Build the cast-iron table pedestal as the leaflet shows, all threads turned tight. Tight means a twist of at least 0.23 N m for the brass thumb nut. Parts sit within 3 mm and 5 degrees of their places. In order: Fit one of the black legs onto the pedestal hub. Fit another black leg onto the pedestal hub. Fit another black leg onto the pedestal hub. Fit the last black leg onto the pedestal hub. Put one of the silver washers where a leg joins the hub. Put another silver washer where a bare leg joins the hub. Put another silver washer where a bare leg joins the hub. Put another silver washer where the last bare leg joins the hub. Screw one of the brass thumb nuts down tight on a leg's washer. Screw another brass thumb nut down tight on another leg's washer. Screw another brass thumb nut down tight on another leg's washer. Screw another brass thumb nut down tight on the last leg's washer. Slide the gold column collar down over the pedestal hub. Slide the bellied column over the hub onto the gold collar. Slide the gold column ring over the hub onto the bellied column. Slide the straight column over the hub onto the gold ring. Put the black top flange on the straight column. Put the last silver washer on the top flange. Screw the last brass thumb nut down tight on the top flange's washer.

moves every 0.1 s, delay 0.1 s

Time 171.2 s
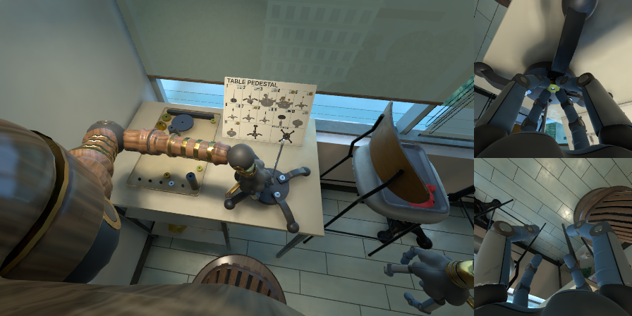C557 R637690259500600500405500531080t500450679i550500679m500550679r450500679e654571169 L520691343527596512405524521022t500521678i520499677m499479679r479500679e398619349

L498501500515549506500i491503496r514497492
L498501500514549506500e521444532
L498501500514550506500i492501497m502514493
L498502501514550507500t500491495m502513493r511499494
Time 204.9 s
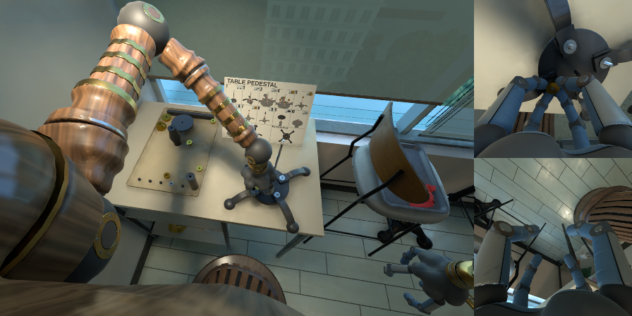C557 R637690259500600500405500531080t500450679i550500679m500550679r450500679e654571169 L520693342509600504568491573019t500521678i521492678m494483677r482501677e444555376

hold
Lt499478487i467522478m517526482r523493485
hold
Lt499478487m518525483
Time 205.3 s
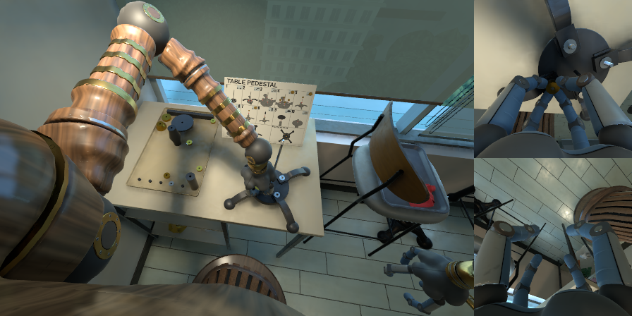C557 R637691259500600500405500531080t500450679i550500679m500550679r450500679e654571169 L520693342509600504568491573019t500521679i521494679m495483677r483499677e444555376

hold
Lt499478486m519525482r522494486
hold
Lt499478486r521495486
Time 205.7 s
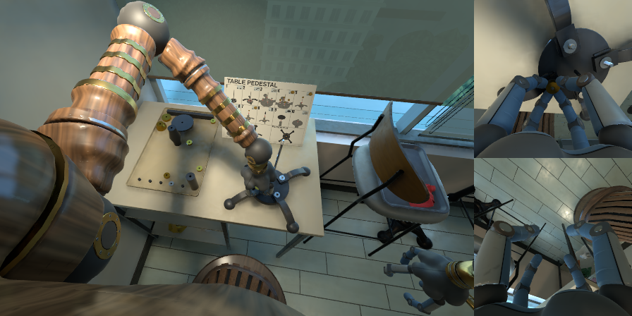C557 R637691259500600500405500531080t500450679i550500679m500550679r450500679e654571169 L520693342509600504568491573019t500522679i522494679m496483678r483498677e444555376

hold
Lt499478486r520496487
Lt499477486
Lt499483490i472513483m511520487r515497491
Lt500494497i491504496m504507497r505499497
Lt500501500i501500500m500499500r499500500
Lt500501500m501499500
Lt500502500i502502500m502499499r499500499
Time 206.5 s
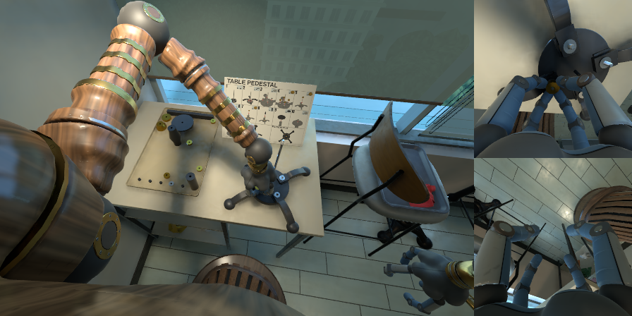C557 R637691259500600500405500531080t500450679i550500679m500550679r450500679e654571169 L520693342509600504568491573022t500523679i522492679m495481678r482498677e444555376

Lt500503500i502502500m502499499r499500499
Lt500506500i506504500m503494500r494500500
Lt500504500i506505499m505492500r492502501
Li504505500m506492500r493502502
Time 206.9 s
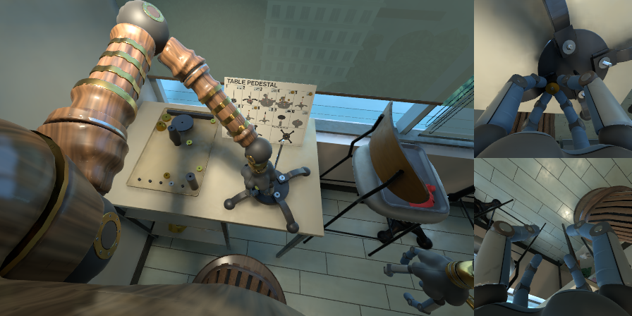C557 R637691259500600500405500531080t500450679i550500679m500550679r450500679e654571169 L520692343509599504568491572030t500527679i526494679m495477678r479497677e444555376

Li501504500m503496501
L498498498r498501501
L494487497501500499500i499501500m499501500
L488476495502500497500e485479498
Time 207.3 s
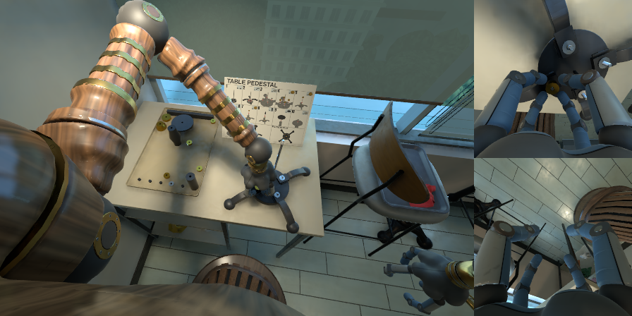C557 R637691259500600500405500531080t500450679i550500679m500550679r450500679e654571169 L520692342509599504569491572039t500529679i529499679m500470679r472499679e443554376

L480473495503497491500m500501500e465479496
L473476496504493486500
L475478504502485487500
L483482519496474493500
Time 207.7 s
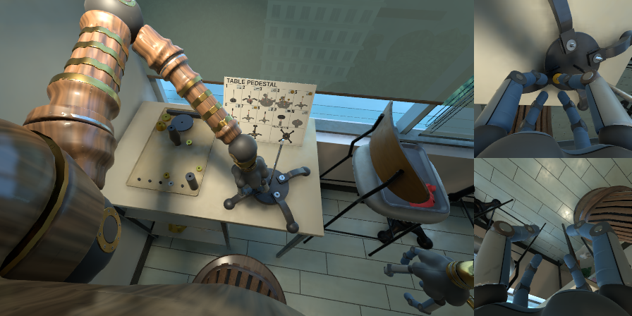C557 R637690259500600500405500531080t500450679i550500679m500550679r450500679e653571169 L513681341521597510563479575038t500529679i529500679m500471679r472500679e427548374

L489485531492466497500
L492487535490463499500
L491487534490462499500
L489488532491462500500
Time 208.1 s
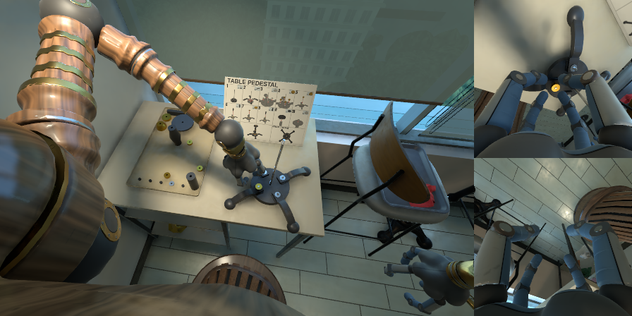C557 R637690259500600500405500531080t500450679i550500679m500550679r450500679e654571169 L508674353522597511520484597037t500529679i529500679m500471679r472500679e410548370

L486490530492462500500e484501494
L485491529493462500500e484503494
L485492528494462500500e486504495
L484493527494462500500e487505495
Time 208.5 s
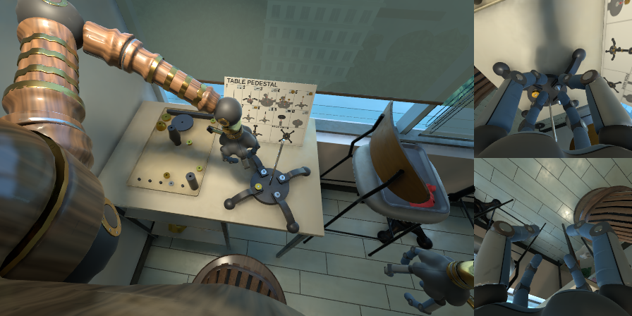C557 R637690259500600500405500531080t500450679i550500679m500550679r450500679e654570169 L503669366516598510462497593037t500529679i529500679m500471679r472500679e401548367

L483495525494463500500e487506495
L481497523495463500500e488506495
L479498523496462501500e491506496
L478499522496461501500e491505496
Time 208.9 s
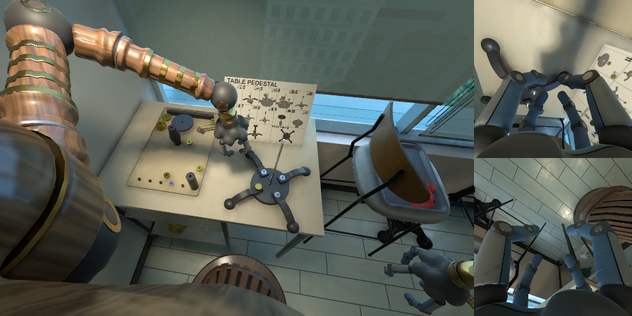C557 R637690259500600500405500531080t500450679i550500679m500550679r450500679e654571168 L495667378511599508418504556037t500529679i529500679m500471679r472500679e395550364

L478499520496461501500e491505496
L478499520497462501500e491505496
L478500520498462501500e494504497
L478500521498462501500e494503497
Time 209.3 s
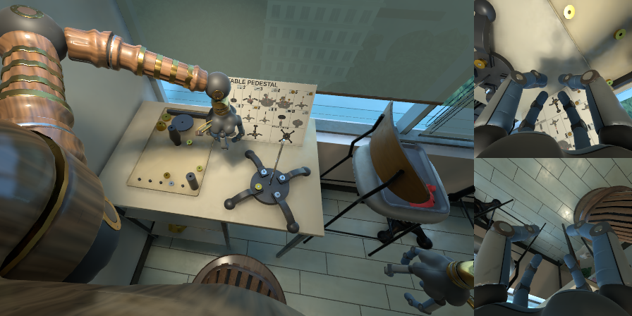C557 R637690259500600500405500531080t500450679i550500679m500550679r450500679e654571168 L486667387505600507400505500037t500529679i529500679m500471679r472500679e390552362

L478500520499462501500e494504497
L477501519499461502500e496504498
L475502518500461502500e496504498
L474503517500462502500e494504497
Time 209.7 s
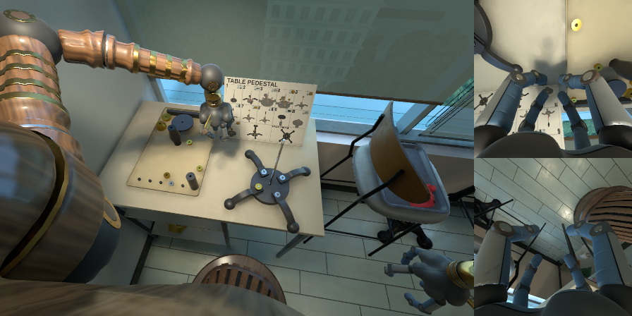C557 R637690259500600500405500531080t500450679i550500679m500550679r450500679e654571168 L476667397499600505417502444037t500529679i529500679m500471679r472500679e387553361

L473505516501462502500e494506497
L472507514502461502500e495505497
L470509512502461503500
L468510511503462503500
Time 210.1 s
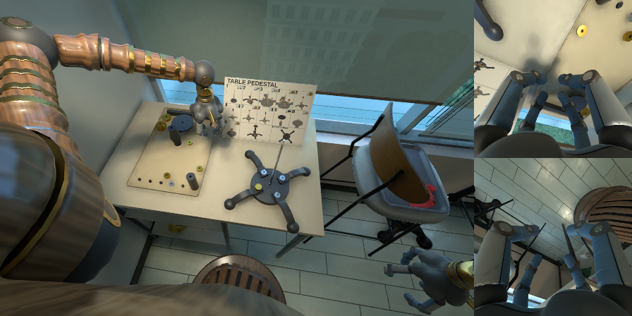C557 R637690259500600500405500531080t500450679i550500679m500550679r450500679e654571168 L465670404493600504464501407037t500529679i529500679m500471679r472500679e384555359

L467512509504462502500e490508494
L465514507504462502500e492508495
L465517505504463503500e491512494
L466521505504464503500e492515494
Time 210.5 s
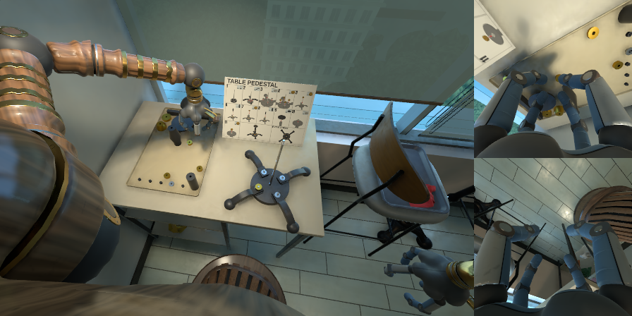C557 R637691259500600500405500531080t500450679i550500679m500550679r450500679e654571168 L450676408488599503522505403037t500529679i529500679m500471679r472500679e380560356

L473523504504471502500
L482526503503481502500
L491523501502491501500
L497510499
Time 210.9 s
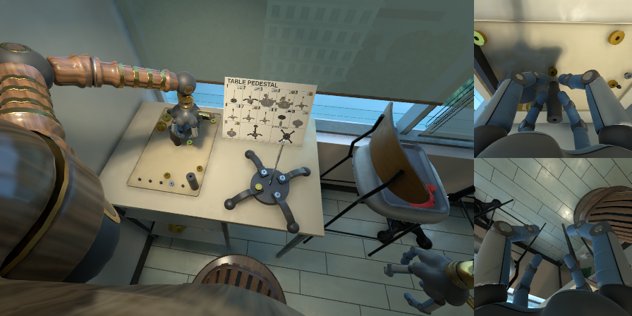C557 R637690259500600500405500531080t500450679i550500679m500550679r450500679e655571169 L438686411483599501561511421037t500529679i529500679m500471679r472500679e377567354

L499501499501500501500
hold
L500499499500500500500
L499505499
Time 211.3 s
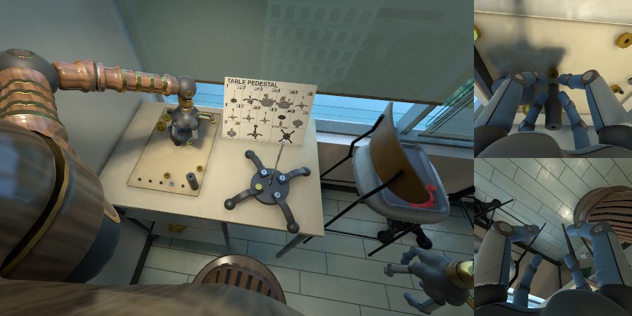C557 R637690259500600500405500531080t500450679i550500679m500550679r450500679e654571168 L438689411482598502563513423037t500529679i529500679m500471679r472500679e377569354

L498516499e504510502
L498524498e506514503
L498524499e504516501
L499520499e504514501
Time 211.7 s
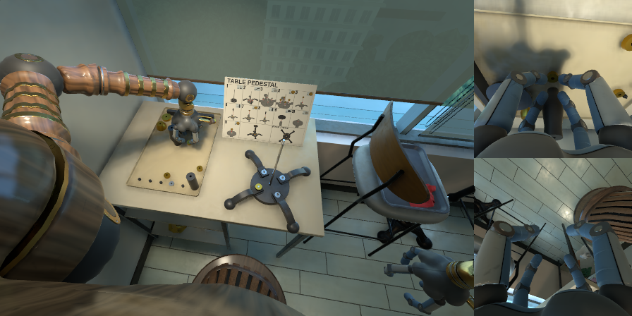C557 R637690259500600500405500531080t500450679i550500679m500550679r450500679e654571169 L437695410483598501563512423037t500529679i529500679m500471679r472500679e379572354

L500514498e505510502
L500508499
L499503500
hold
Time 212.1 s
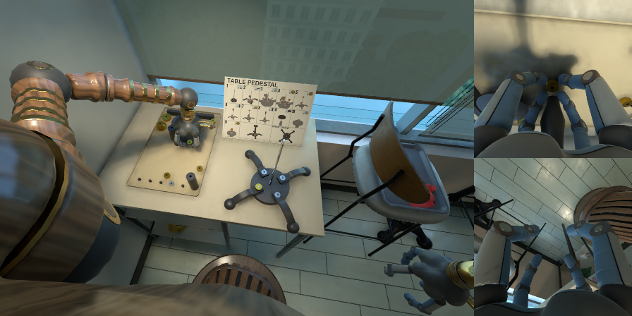C557 R637690259500600500405500531080t500450679i550500679m500550679r450500679e654571168 L437702410482598501563512423037t500529679i529500679m500471679r472500679e380577355

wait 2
Lt500495500i495500500m500505500r505500500
hold
Lt500495500i495500500m500505500r505500500
Lt500495500i494500500m500506500r505500500
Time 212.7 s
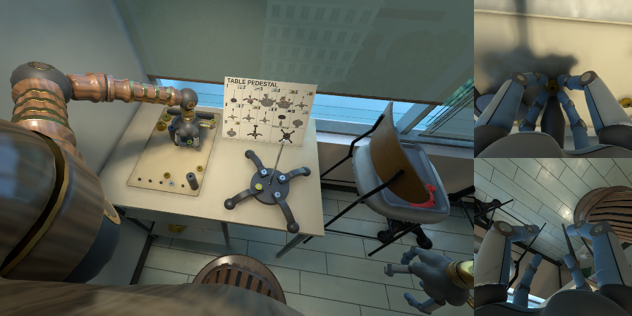C557 R637690259500600500405500531080t500450679i550500679m500550679r450500679e654571169 L437702410483598501563512423030t500525679i526500679m500475679r475500679e380577355

Lt500495500i494500500m500506500r505500500
Lt500499500i497500500m500503500r505500500
Lt500498498i496501497m500505497r504500498
Lt500494497i491501495m500509495r508500495
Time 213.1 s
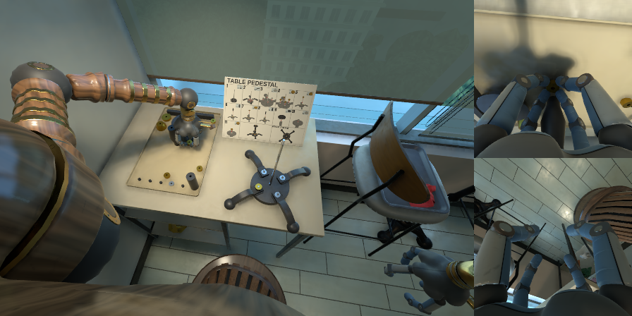C557 R637690259500600500405500531080t500450679i550500679m500550679r450500679e654571169 L437702410483598502563512423024t500522680i522499680m500478680r478500680e380577355

Lt500491495i487500493m500513493r511500493
Lr511500494
hold
hold
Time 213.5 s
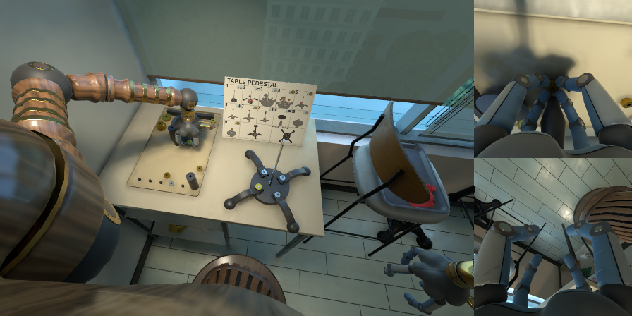C557 R637690259500600500405500531080t500450679i550500679m500550679r450500679e654571168 L437702410483598501563512423022t500521678i521500679m500479679r480500678e380577355

L500495499
L500488499
L501481495
L504476487500502500500
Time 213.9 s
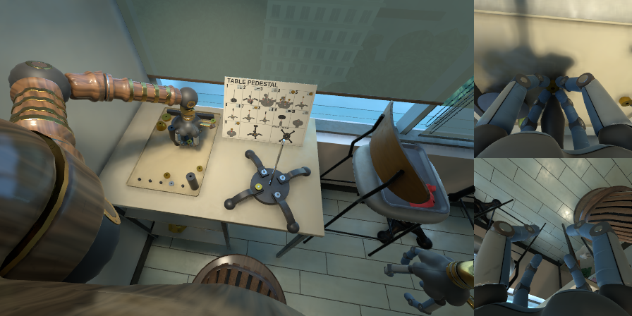C557 R637690259500600500405500531080t500450679i550500679m500550679r450500679e654571168 L437700410483598501563512423022t500521678i521500679m500479679r480500678e379576354

L511478473500506500500e493482497
L520484458500509499500e494485497
L528488449499511499500e499491500
L532490446499512499500e503493503
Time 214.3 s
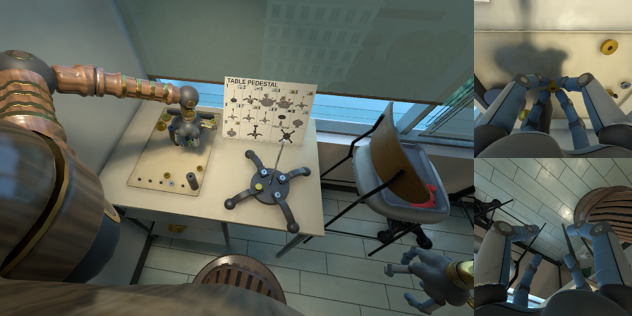C557 R637690259500600500405500531080t500450679i550500679m500550679r450500679e654571168 L443691399483599504556512418022t500521678i521500679m500479679r480500678e376569353

L535490447499513499500e509495507
L538489449499513500500e514499511
L540489451499513500500e521502515
L541490452499513499500e527504517
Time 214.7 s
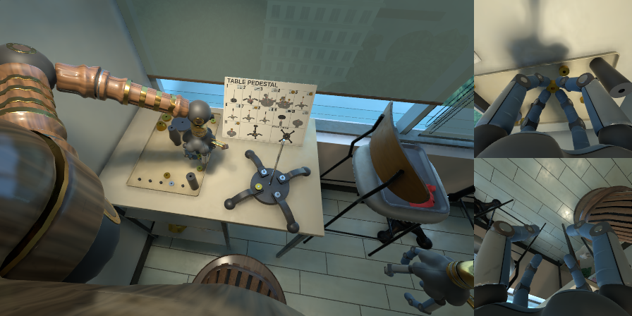C557 R637690259500600500405500531080t500450679i550500679m500550679r450500679e654571169 L458687376485599506539512409022t500521678i521500679m500479679r480500678e379566355

L543489454499513499500e534504520
L545489456499514500500
L547489458499514500500
L547489460500513500500e552509522
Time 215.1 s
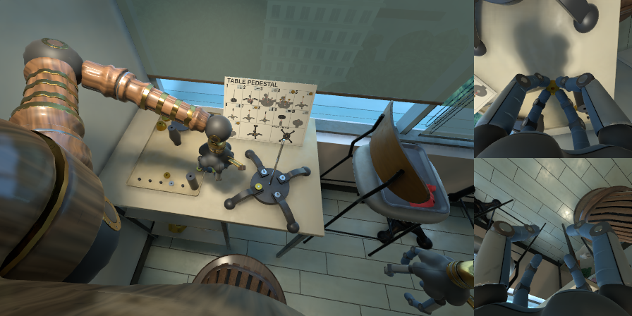C557 R637690259500600500405500531080t500450679i550500679m500550679r450500679e654571169 L478682356487599509519511403022t500521678i521500679m500479679r480500678e393568364

L547489460500513500500e557507521
L548489460500514500500e561509518
L548489460500514500500e566509514
L548489461500513500500e568507510
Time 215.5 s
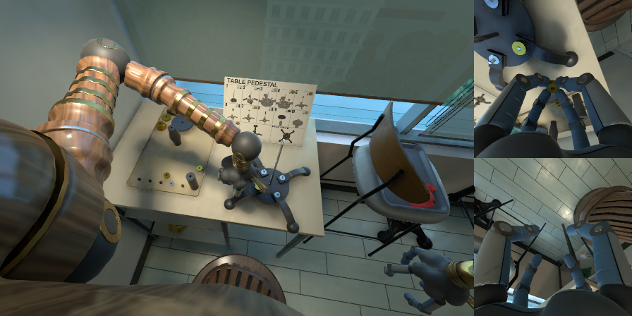C557 R637690259500600500405500531080t500450679i550500679m500550679r450500679e654571169 L499677339489599512499512401022t500521678i521500679m500479679r480500678e418573373

L549489462500513500500e570507505
L550489464500514500500e570506500
L551489469500513500500e567502496
L551490475500512500500e562501492
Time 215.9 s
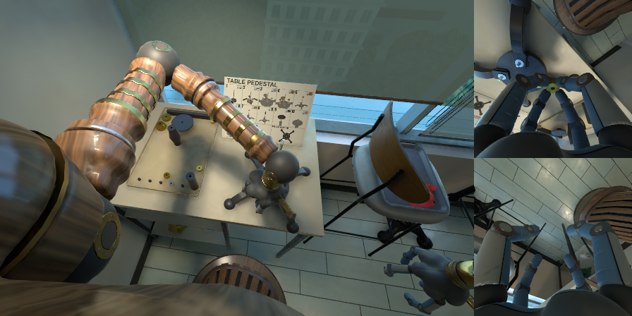C557 R637690259500600500405500531080t500450679i550500679m500550679r450500679e654571169 L521673322491598514478512403022t500521678i521500679m500479679r480500678e450576375

L545493492500509500500e544497493
L533499514500505499500e519497496
L518508531e496499501
L503517539e483504503
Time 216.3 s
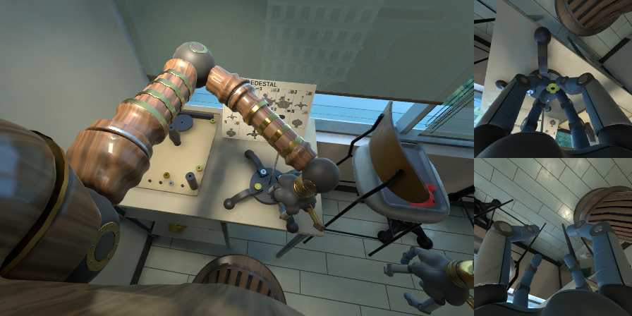C557 R636690260500600500405500531080t500450679i550500679m500550679r450500679e653571169 L541670319491598516465512407022t500521678i521500679m500479679r480500678e469575373

L494520536500500499500e478506504
L491518525i487501493m501512493e483507502
L493512514e490504501
hold
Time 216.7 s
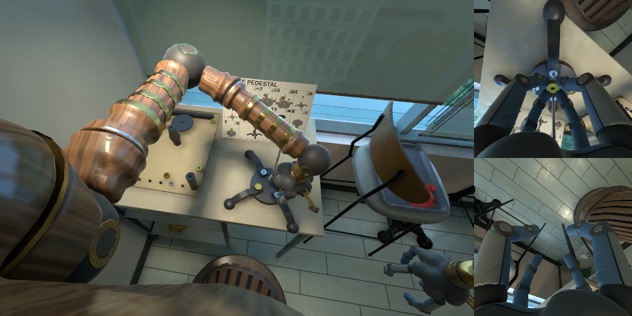C557 R637690259500600500405500531080t500450679i550500679m500550679r450500679e654571168 L541678333492599515465512407022t500521678i521500679m500479679r480500678e462577373

L498499500
hold
L498499500
hold
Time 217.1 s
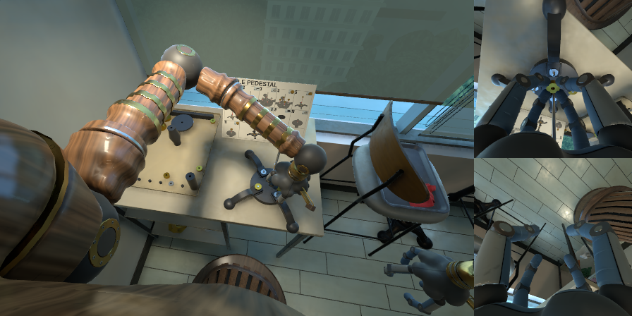C557 R637690259500600500405500531080t500450679i550500679m500550679r450500679e653571169 L540679335492598516465512407022t500521678i521500679m500480678r480500678e460577374

hold
L498500500
hold
hold
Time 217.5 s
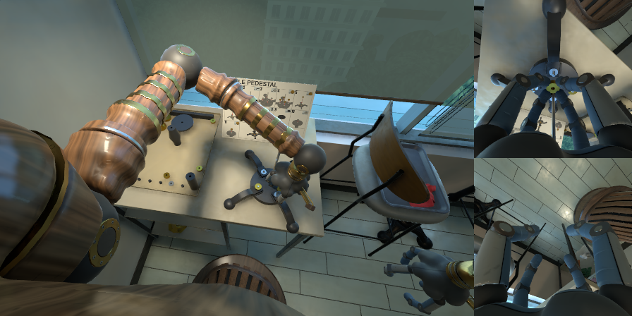C557 R637690259500600500405500531080t500450679i550500679m500550679r450500679e654571169 L540680335492598516465512407022t500521678i521500679m500480678r480500678e460577374

hold
L498506499499500499500
L498514499498500499500m501511495
L498514499498500499500
L498510499
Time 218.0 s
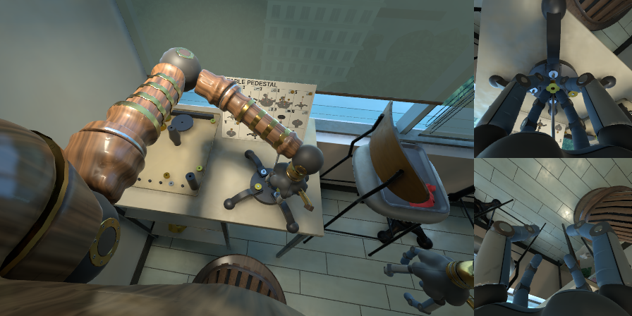C557 R637690259500600500405500531080t500450679i550500679m500550679r450500679e654571169 L540683335493599514465511407022t500521678i521500679m500480678r480500678e459580374

L498506499
hold
L499501499
L499501499
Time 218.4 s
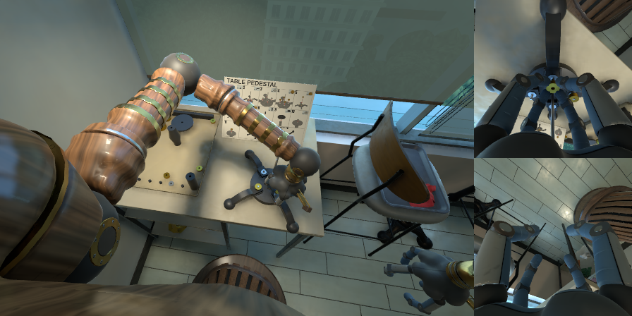C557 R637690259500600500405500531080t500450679i550500679m500550679r450500679e654571169 L540686335494599513465510407022t500521678i521500679m500479679r480500678e458582373

L499501500
hold
L499500500
L498501500
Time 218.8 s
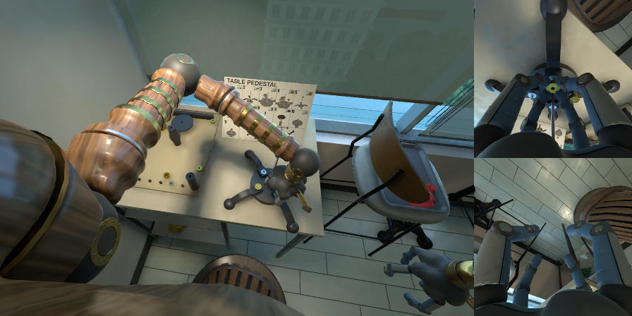C557 R637690259500600500405500531080t500450679i550500679m500550679r450500679e654571169 L540687335494599513465510407022t500521678i521500679m500479679r480500678e458582373

hold
L498500499
L498500498
L499501497
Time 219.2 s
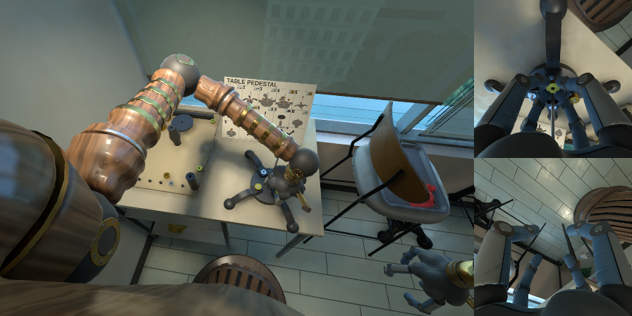C557 R637690259500600500405500531080t500450679i550500679m500550679r450500679e654571169 L540687335494599513465510407022t500521678i521500679m500479679r480500678e458583373

L500501498
hold
L499501499e503498500
L499502499
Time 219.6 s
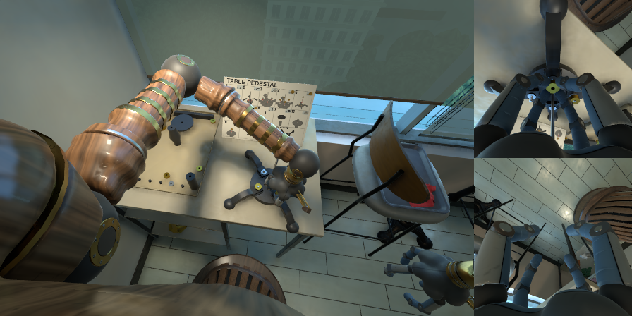C557 R637690259500600500405500531080t500450679i550500679m500550679r450500679e654571169 L540688335494599513465510407022t500521678i521500679m500479679r479500678e459583373

hold
L499500499
hold
hold
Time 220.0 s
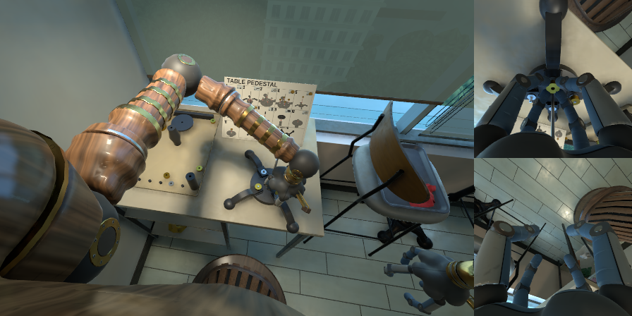C557 R637690259500600500405500531080t500450679i550500679m500550679r450500679e654571169 L540688335493599513465510407022t500521678i521500679m500479679r479500678e459583373

L499503499t500491496m501512494r512500494
L499507499i486500493m501513494
hold
hold
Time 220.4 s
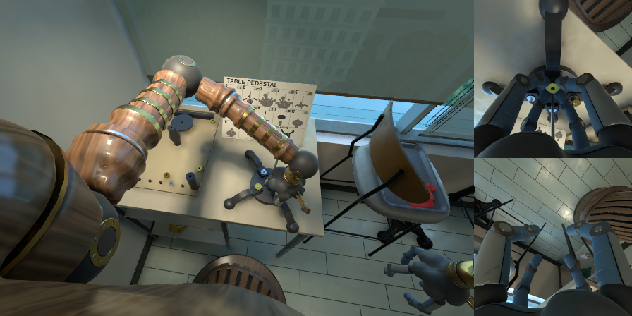C557 R637690259500600500405500531080t500450679i550500679m500550679r450500679e654571169 L540690335493599513465510407022t500521679i521500679m500479679r480500678e459584373

L499500498504500501500m501514493r513501493
L500500498508500503500
L500500497510500504500
L500500497509503505500
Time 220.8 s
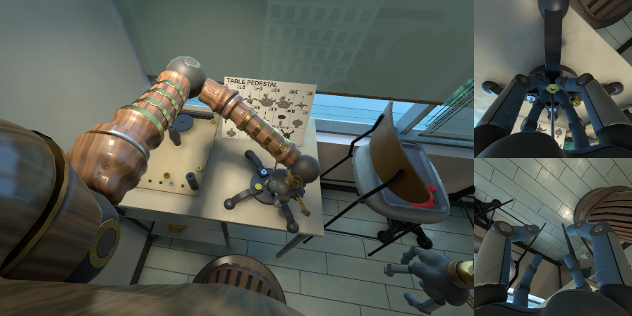C557 R637690259500600500405500531080t500450679i550500679m500550679r450500679e654571169 L540690335491598519465515408022t500520679i521499679m500479679r479500678e463584372

L499501498503521508500e524486497
L499501499497540512500
L499500500495548514500i488503494e519473499
L498500500494548514500
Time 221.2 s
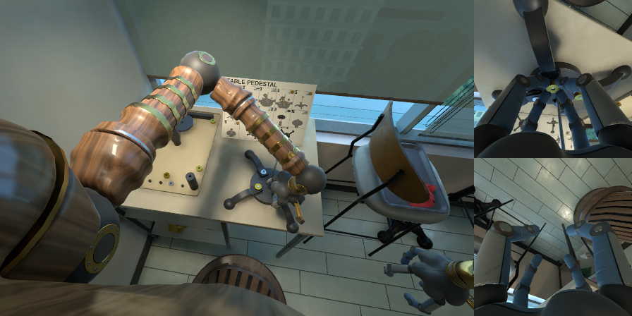C557 R637690259500600500405500531080t500450679i550500679m500550679r450500679e654571169 L540691335488595527436514424022t500520678i520498678m498479679r478500679e473578371

L498500500494548514500i489504495m505514492r515499492e517476497
L498500500494547514500e518475496
L498500500494547514500t500490495m505512494r514498493
L498500500494547514500e518480494
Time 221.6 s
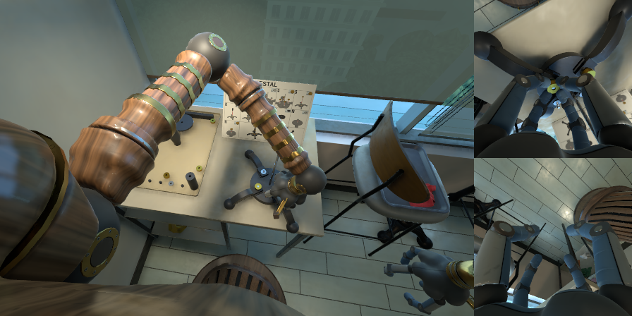C557 R637690259500600500405500531080t500450679i550500679m500550679r450500679e654571169 L540690335488595528401492487021t500522679i520499678m498481678r479502679e480567370

L498500500494547514500t500489494i490502495m505510496r514497493
L498500500494547514500e518482492
L498501500494547515500
L498501500494547515500i488502494m504509496e518485491
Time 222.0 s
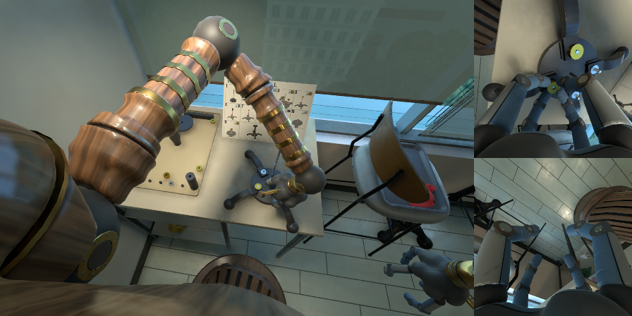C557 R637690259500600500405500531080t500450679i550500679m500550679r450500679e654571169 L540690335489596527421475556021t500522679i521500679m499481677r479502678e486558368

L498501500494547514500
L497502500494547514500i486502493r512497494e516486491
L497502500495538511500i485502491m502509496r511497494
L497502501498519506500
